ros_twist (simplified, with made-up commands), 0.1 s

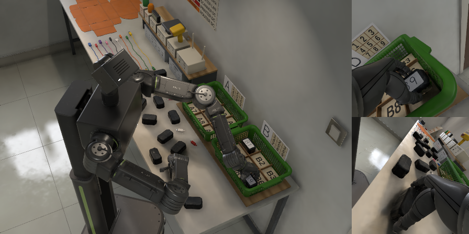R 277 89 835, 0 0 -100, -44 90 0, 81, tips 13 -12 103, 18 90 104, 3 89 105, -10 90 102, -23 86 87. L 647 91 871, 8 -12 -99, -78 -63 2, 46, tips 14 -10 105, 17 -68 106, 3 -68 105, -11 -68 102, -23 -73 92. Base. Camera 543 -971 2370, -16 66 -73, 97 25 1

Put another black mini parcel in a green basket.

right_twist: {linear: {x: 0.002, y: 0.000, z: -0.006}, angular: {x: 0.00, y: 0.00, z: 0.00}}
right_gripper: {position: 0.068}
right_thumb: {thumb_x: 0.000, thumb_y: 0.020, thumb_z: -0.005}
right_index: {index_x: 0.000, index_y: -0.026, index_z: 0.000}
right_middle: {middle_x: 0.000, middle_y: -0.035, middle_z: -0.001}
right_ring: {ring_x: 0.000, ring_y: -0.035, ring_z: -0.001}
right_little: {little_x: 0.002, little_y: -0.038, little_z: 0.010}
left_twist: {linear: {x: 0.001, y: -0.005, z: -0.050}, angular: {x: 0.02, y: 0.00, z: -0.02}}
left_gripper: {position: 0.031}
left_thumb: {thumb_x: -0.002, thumb_y: 0.070, thumb_z: 0.015}
left_index: {index_x: 0.001, index_y: -0.036, index_z: 0.005}
left_middle: {middle_x: -0.002, middle_y: -0.025, middle_z: 0.008}
left_ring: {ring_x: 0.000, ring_y: 0.000, ring_z: 0.000}
left_little: {little_x: 0.000, little_y: 0.000, little_z: 0.000}
cmd_vel: {linear: {x: 0.000, y: 0.000}, angular: {z: 0.00}}
